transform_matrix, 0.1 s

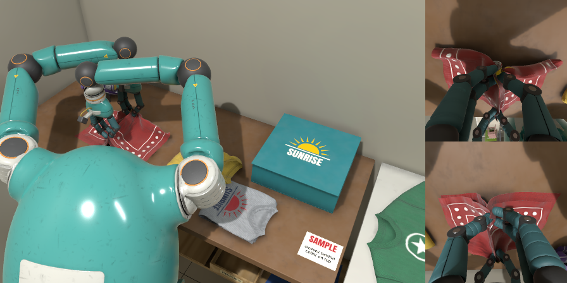R 386 130 70, 8 -3 -100, 33 95 0, 0, tips 0 -13 145, 12 2 145, -12 1 147. L 504 88 70, -9 3 -100, -34 -94 1, 0, tips 0 9 146, 12 -5 146, -12 -3 148. Base. Camera -488 -357 897, 73 12 -68, 16 -99 0
right matrix: -0.942 0.325 0.080 0.386 0.324 0.946 -0.028 0.130 -0.085 -0.001 -0.996 0.070; gripper: 0.000; thumb: 0.000 -0.013 0.145; index: 0.012 0.002 0.145; middle: -0.012 0.001 0.147
left matrix: 0.936 -0.341 -0.090 0.504 -0.340 -0.940 0.026 0.088 -0.094 0.006 -0.996 0.070; gripper: 0.000; thumb: 0.000 0.009 0.146; index: 0.012 -0.005 0.146; middle: -0.012 -0.003 0.148
base: 0.000 0.000 0.000

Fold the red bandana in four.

right matrix: -0.942 0.326 0.079 0.386 0.325 0.945 -0.029 0.129 -0.084 -0.001 -0.996 0.085; thumb: 0.000 -0.002 0.140; index: 0.012 -0.006 0.142; middle: -0.012 -0.009 0.141
left matrix: 0.936 -0.340 -0.090 0.504 -0.339 -0.940 0.026 0.088 -0.093 0.007 -0.996 0.085; thumb: 0.000 -0.004 0.139; index: 0.012 0.001 0.143; middle: -0.012 0.010 0.141
